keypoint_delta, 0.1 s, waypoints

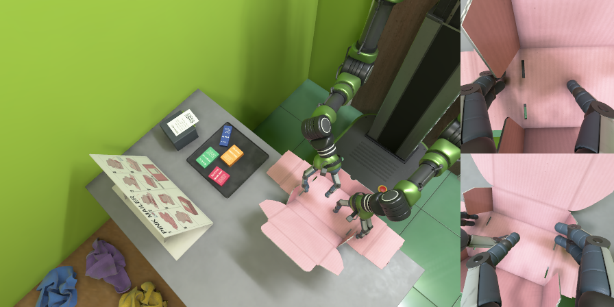R 169 1189 412, -27 78 -57, -93 -6 35, 56, tips 0 -37 145, 12 36 146, -12 36 146. L 279 1284 321, -24 95 -22, -62 2 78, 100, tips 0 58 146, 12 -58 147, -12 -60 145. Base. Camera 1304, -10 90 43, 99 12 0

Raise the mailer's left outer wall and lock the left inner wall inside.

R500500483493521522478501528t500494500i500505500m500506500 L499516501507502496502499503t500500501i500501501m500504502 B500500500
